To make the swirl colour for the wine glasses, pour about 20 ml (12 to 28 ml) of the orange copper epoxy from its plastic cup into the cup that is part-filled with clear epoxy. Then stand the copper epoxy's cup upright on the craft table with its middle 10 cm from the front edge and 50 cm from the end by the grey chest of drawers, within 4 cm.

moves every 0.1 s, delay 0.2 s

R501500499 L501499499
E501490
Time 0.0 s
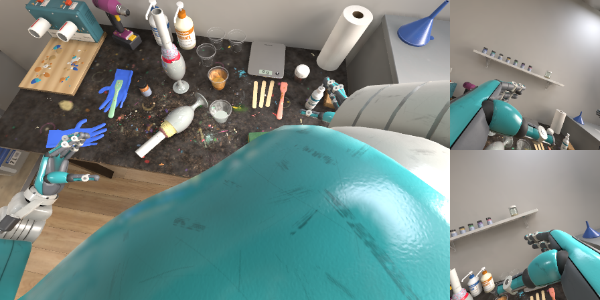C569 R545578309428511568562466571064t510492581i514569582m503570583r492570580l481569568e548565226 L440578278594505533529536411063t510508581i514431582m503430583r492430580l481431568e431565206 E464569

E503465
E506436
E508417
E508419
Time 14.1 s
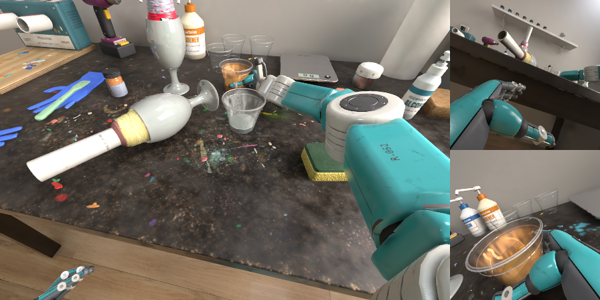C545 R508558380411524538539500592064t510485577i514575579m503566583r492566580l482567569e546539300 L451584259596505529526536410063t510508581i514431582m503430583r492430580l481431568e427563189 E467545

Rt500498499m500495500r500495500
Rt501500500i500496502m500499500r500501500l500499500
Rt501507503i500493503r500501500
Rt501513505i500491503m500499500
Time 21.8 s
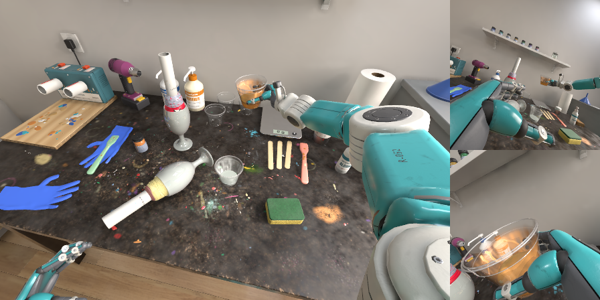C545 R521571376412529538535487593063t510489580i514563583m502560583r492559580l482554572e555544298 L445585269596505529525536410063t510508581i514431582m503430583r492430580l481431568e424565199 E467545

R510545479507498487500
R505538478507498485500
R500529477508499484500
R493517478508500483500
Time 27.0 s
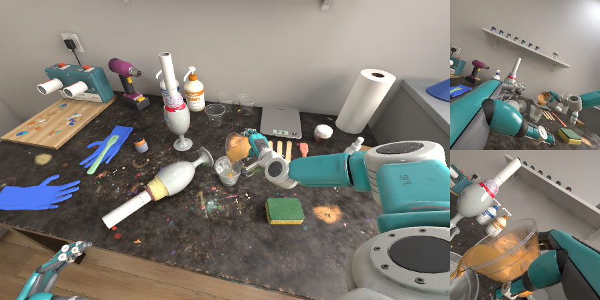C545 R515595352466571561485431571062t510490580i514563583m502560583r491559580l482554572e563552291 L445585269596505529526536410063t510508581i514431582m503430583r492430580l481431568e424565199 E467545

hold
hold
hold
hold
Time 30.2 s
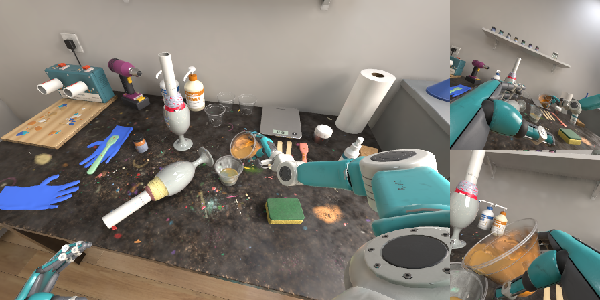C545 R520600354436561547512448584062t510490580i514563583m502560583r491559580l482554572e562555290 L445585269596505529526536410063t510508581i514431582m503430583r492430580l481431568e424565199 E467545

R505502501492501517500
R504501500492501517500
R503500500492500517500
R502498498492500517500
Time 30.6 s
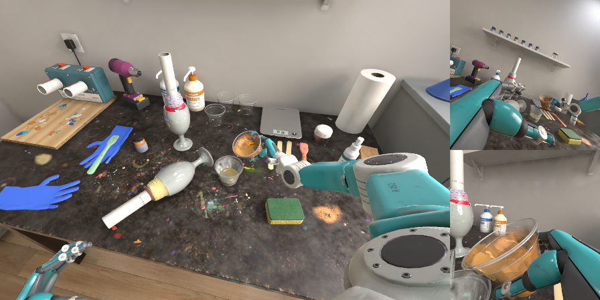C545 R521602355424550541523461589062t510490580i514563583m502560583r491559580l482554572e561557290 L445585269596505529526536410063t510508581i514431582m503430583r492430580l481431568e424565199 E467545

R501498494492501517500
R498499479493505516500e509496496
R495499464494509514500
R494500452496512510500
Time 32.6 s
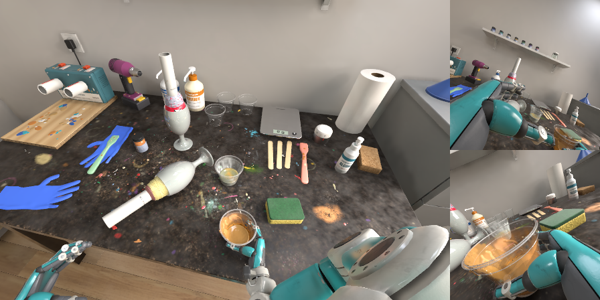C545 R510621299432521571571495570062t510490580i514563583m502560583r491559580l482554572e553580269 L445585269596505529526536410063t510508581i514431582m503430583r492430580l481431568e425565200 E467545

hold
hold
R501499500
R502500501
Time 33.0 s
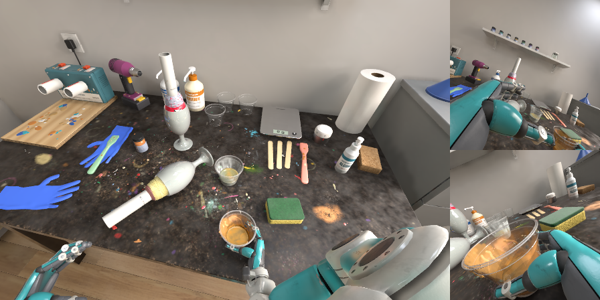C545 R510622299432521571571495570062t510490580i514563583m502560583r491559580l482554572e553580269 L445585269596505529526536410063t510508581i514431582m503430583r492430580l481431568e425565200 E467545

hold
hold
hold
hold
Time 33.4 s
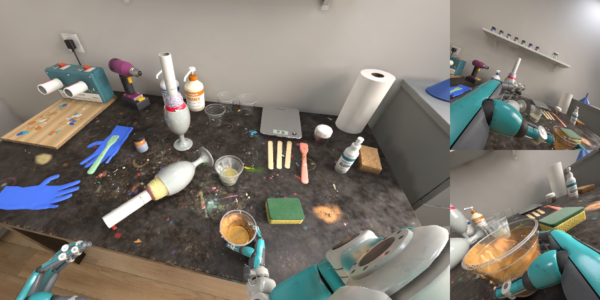C545 R510622299432521571571495570062t510490580i514563583m502560583r491559580l482554572e553580269 L445585269596505529526536410063t510508581i514431582m503430583r492430580l481431568e425565200 E467545

hold
hold
hold
Rt500514504m501491499
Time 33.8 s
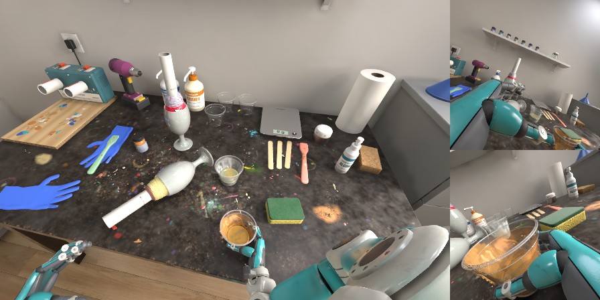C545 R510622299432521571571495570062t510490580i514563583m502560583r491559580l482554572e553580269 L445585269596505529526536410063t510508581i514431582m503430583r492430580l481431568e425565200 E467545

Rt500506502i500497501m500496500r500499500
Rt500500499i500501500m500501500r500501500
Rt500499499i500502500m500502500r500503500l500503500
Rt499497498i500503500m500504500r500505500
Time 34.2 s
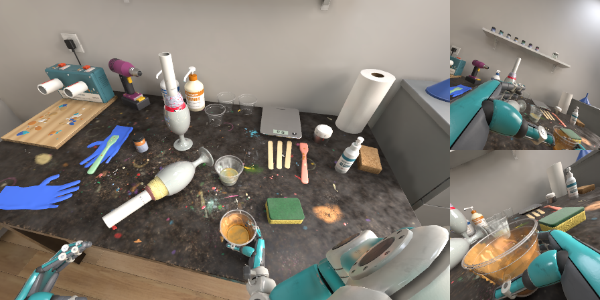C545 R510622299432521571571495570064t511488580i514564583m502561584r491559580l482554572e553580269 L445585269596505529526536410063t510508581i514431582m503430583r492430580l481431568e425565200 E467545

Rt500492495i500513495m500518494r500517496l500513496
Rt499487490i500519488m500522490r500524490l498524485
Rt499491493i500515490
Rt500496496m501509494
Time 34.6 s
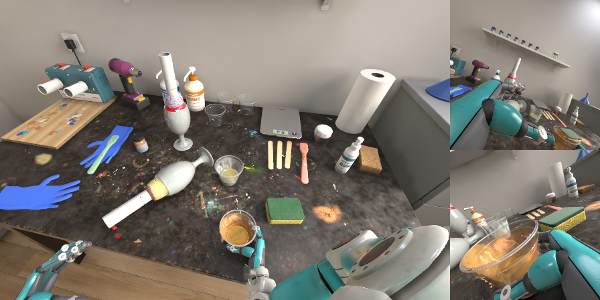C545 R510622299432521571571495570064t510485578i514570582m502567583r491566580l482559572e553580269 L445585269596505529526536410063t510508581i514431582m503430583r492430580l481431568e425565200 E467545

Rl500505495
Rl500503497
Rm500501499
R501499499
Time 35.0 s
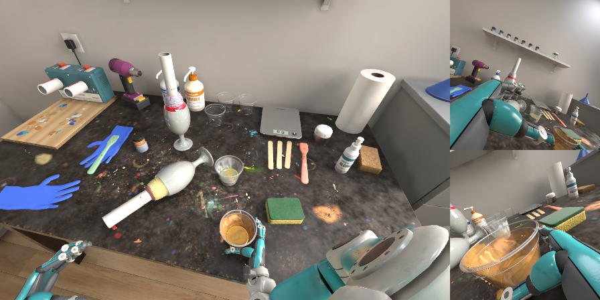C545 R510622299432521571571495570064t510477571i514585572m503585574r491585571l480580558e553580269 L445585269596505529526536410063t510508581i514431582m503430583r492430580l481431568e425565200 E467545

R504499496
R509499491
R515496486
R519491481
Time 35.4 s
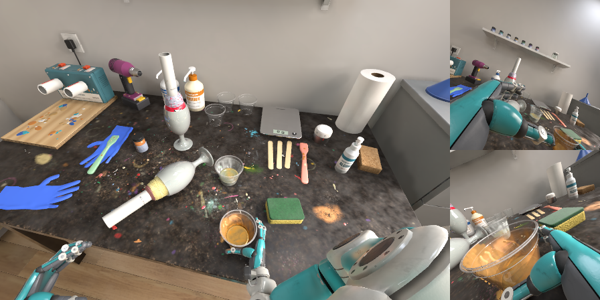C545 R510622298432521571571495570064t510477571i514585572m503585573r491586570l480582556e554580269 L445585269596505529526536410063t510508581i514431582m503430583r492430580l481431568e425565200 E467545

R520481480498500498500
R517470482495500495500e528481500
R512462488492500492500e529476501
R506460494490500490500
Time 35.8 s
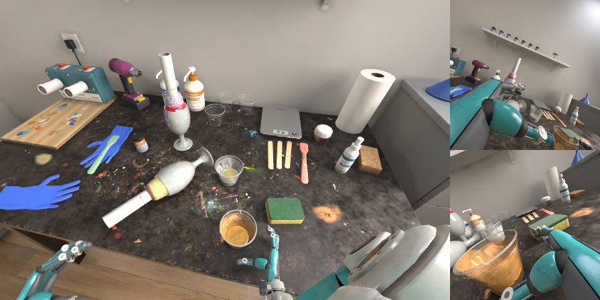C545 R517618292433523570571495570064t510477571i514585572m503586573r491586570l480582556e560577268 L445585269596505529526536410063t510508581i514431582m503430583r492430580l481431568e424565200 E467545

R502464498490499490500
R500469499491499491500
R500475499492500493500
R501480499494500494500
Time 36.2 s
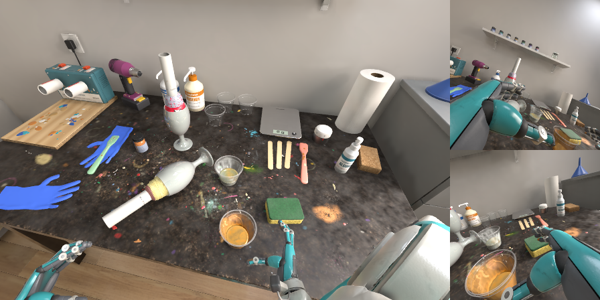C545 R520603288437541566570494571064t510477571i514585572m503586573r491586570l480582556e570567270 L444585269596505529526536410063t510508581i514431582m503430583r492430580l481431568e424565200 E467545

R500487499496500496500
R500494499
hold
hold
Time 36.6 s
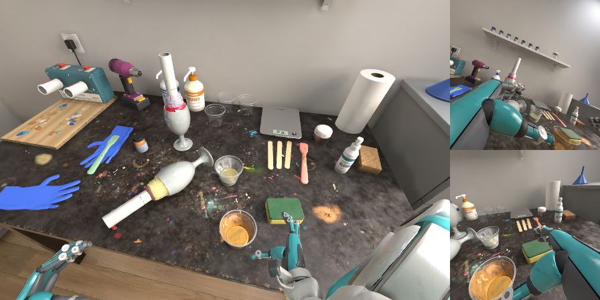C545 R520594288441553561570495571064t510477571i514585572m503586573r491586570l480582556e572563272 L444585269596505529526536410063t510508581i514431582m503430583r492430580l481431568e424565200 E467545

hold
hold
hold
hold
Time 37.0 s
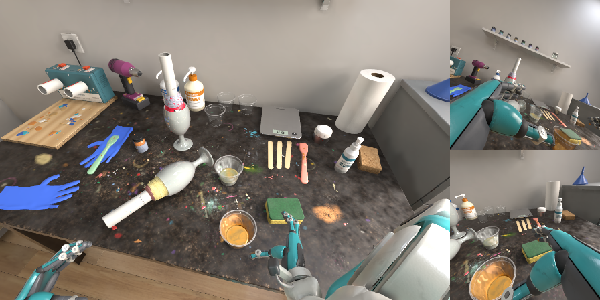C545 R521594288441553561570495571064t510477571i514585572m503586573r491586570l480582556e572563272 L444585269596505529526536410063t510508581i514431582m503430583r492430580l481431568e424565200 E467545

hold
hold
hold
hold
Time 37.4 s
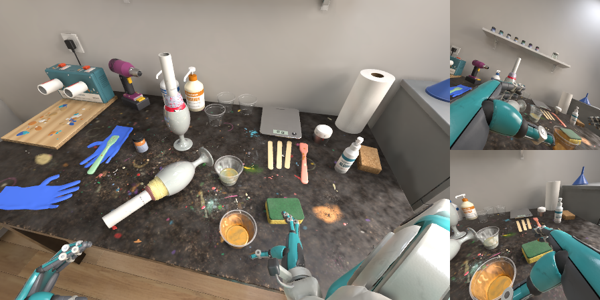C545 R521594288441553561570495571064t510477571i514585572m503586573r491586570l480582556e572563272 L444585269596505529526536410063t510508581i514431582m503430583r492430580l481431568e424565200 E467545

hold
hold
hold
hold
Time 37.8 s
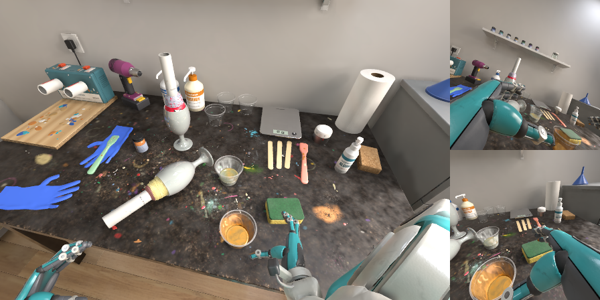C545 R521594288441553561570495571064t510477571i514585572m503586573r491586570l480582556e572563272 L444585269596505529526536410063t510508581i514431582m503430583r492430580l481431568e424565200 E467545

hold
hold
hold
hold
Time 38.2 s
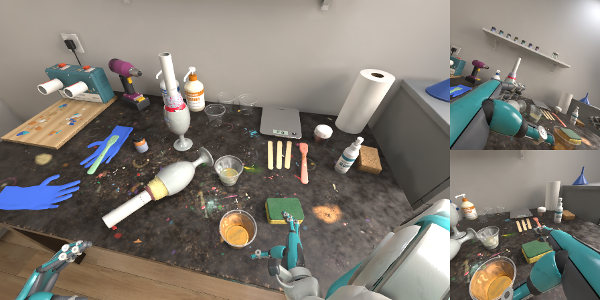C545 R521594288441553561570495571064t510477571i514585572m503586573r491586570l480582556e572563272 L444585269596505529526536410063t510508581i514431582m503430583r492430580l481431568e424565200 E467545

done
